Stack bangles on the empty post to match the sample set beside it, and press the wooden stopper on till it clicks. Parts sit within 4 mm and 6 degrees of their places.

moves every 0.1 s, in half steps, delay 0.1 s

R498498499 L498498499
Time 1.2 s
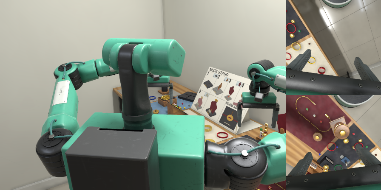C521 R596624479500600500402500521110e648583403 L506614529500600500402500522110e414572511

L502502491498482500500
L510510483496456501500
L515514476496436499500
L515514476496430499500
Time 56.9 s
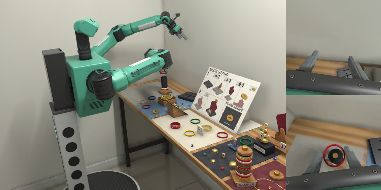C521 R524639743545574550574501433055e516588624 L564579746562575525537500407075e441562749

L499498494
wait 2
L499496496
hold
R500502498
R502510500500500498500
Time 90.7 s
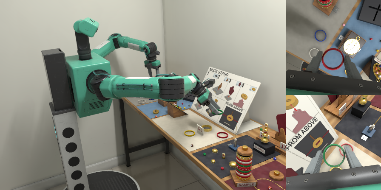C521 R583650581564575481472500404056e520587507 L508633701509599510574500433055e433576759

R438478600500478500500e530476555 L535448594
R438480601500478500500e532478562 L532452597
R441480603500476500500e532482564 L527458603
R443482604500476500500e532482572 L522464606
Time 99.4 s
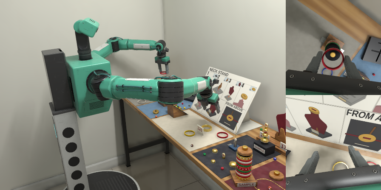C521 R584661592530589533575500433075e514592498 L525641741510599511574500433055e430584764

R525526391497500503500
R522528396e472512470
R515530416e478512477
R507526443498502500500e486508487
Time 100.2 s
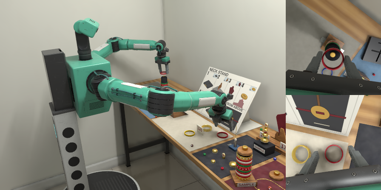C521 R591670564528591531574500433075e506597489 L525641741510599511574500433055e430584764

hold
hold
R497498503 L497500503
R497498505
hold
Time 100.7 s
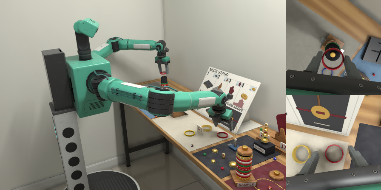C521 R591670565528591531574500433075e506597489 L525641742510599511574500433055e429585764

hold
hold
R496506499 L499506502
R496514499 L501516504
R496520499 L501526504
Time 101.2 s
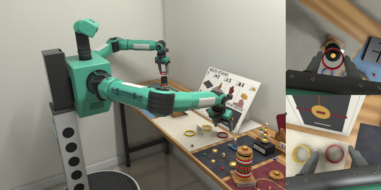C521 R590672565528591531574500433075e506597489 L525643742510599511574500433055e430585764

R496522501 L498532500
R496522501 L498536500
R496522499 L496540501
R496518499 L496544501
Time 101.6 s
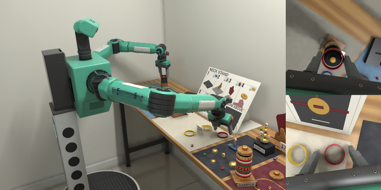C521 R590677565528591531574500433075e507598490 L525651742510599511574500433055e430589764

R498514500 L496544501
R499508502 L496534501
R498504500 L496524501
R496500501 L496512501
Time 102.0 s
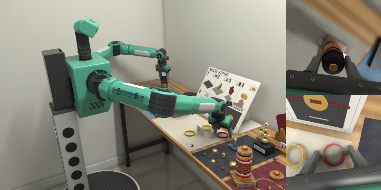C521 R590680565528591531574500433075e507599490 L525658742510599511574500433055e431592764

hold
hold
R498496500501500498480
hold
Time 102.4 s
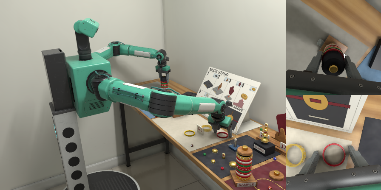C521 R590680565529591531574500433067e507599490 L525659742510599511574500433055e431593764

R498498500500500500500
hold
L496498501500500500520
hold
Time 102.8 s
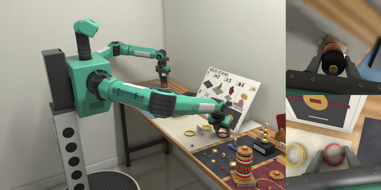C521 R590680565528591532574500433056e507599490 L525659742510599511574500433056e431593764

hold
L498498500
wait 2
L481492482
L462484462
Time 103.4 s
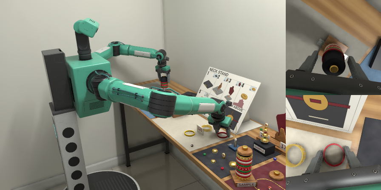C521 R590680565528591531574500433056e507599490 L525659742510599511574500433075e430592765

L443480444501500498500
R496496501 L430484433503500495500e472484511
L423494428508500492500e470484511
L423502428512500489500
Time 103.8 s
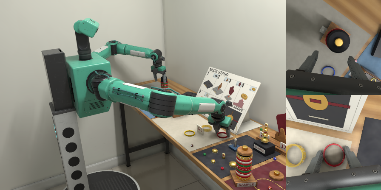C521 R590680565528591532574500433055e507599490 L513656730512598513574500433075e423589767

L423508430514500488500
L423512430516500488500
L422518433515500486500
L424524432513500486500e518504491
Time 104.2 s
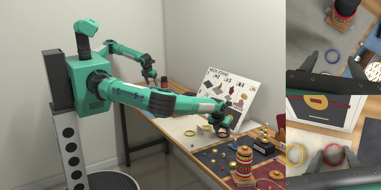C521 R590680565528591532574500433055e507599490 L497658715522595524574500433075e421589768

L425534436512500491500e529510491
L432540442509500494500e539520484
L448544457503500497500e532528488
L469540475e521526493
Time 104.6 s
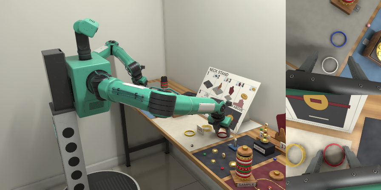C521 R590680565528591532574500433055e508598490 L483665702528591531574500433075e428593766

L483526490500500500500
hold
hold
L498498500
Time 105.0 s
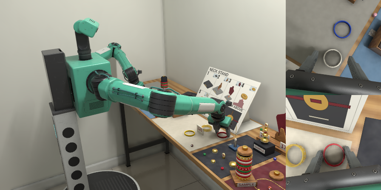C521 R590680565528591532574500433055e507599490 L480670700528591531574500433075e429595765

L498500500
L500510500
L500522500
L500530500
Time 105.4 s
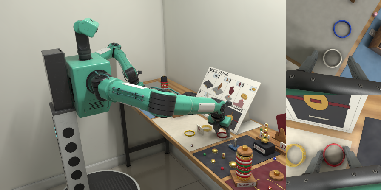C521 R590680565528591532574500433055e507599490 L480672700528591531574500433075e430596765

L498532500
L498528500
L498526500
L498518500
